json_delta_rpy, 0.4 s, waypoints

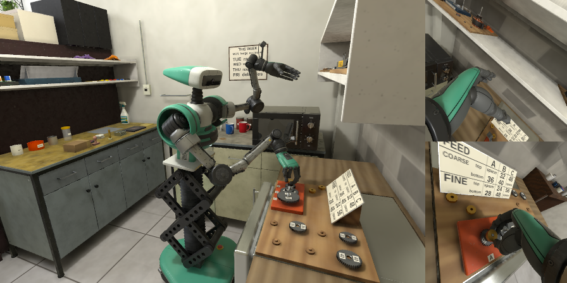R 523 -45 921, 0 -1 -100, 74 -67 1, 11, tips 5 33 122, 26 61 124, 9 58 123, -10 43 56, -22 42 51. L 469 207 1399, 73 -55 -41, -59 -81 4, 96, tips 15 12 123, 21 -106 124, 4 -106 125, -13 -107 122, -28 -104 102. Base. Camera 593 -1079 1409, -39 88 -28, 92 40 -3

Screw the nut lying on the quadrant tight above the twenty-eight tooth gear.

{"right": {"position": {"x": 0.8, "y": 6.8, "z": 1.6}, "rotation": {"roll": 0.0, "pitch": -0.1, "yaw": -8.3}, "grip": 0.00, "thumb": {"thumb_x": 14.4, "thumb_y": 37.0, "thumb_z": -17.1}, "index": {"index_x": -6.2, "index_y": -20.6, "index_z": -7.8}, "middle": {"middle_x": -3.9, "middle_y": -18.8, "middle_z": -8.4}, "ring": {"ring_x": -0.3, "ring_y": -0.1, "ring_z": -0.1}, "little": {"little_x": 0.4, "little_y": 0.0, "little_z": 0.1}}, "left": {"position": {"x": 0.5, "y": 3.3, "z": -0.4}, "rotation": {"roll": -0.1, "pitch": 0.0, "yaw": 0.0}}, "base": {"forward": 0.1, "left": 0.1, "turn_left": 0.0}}
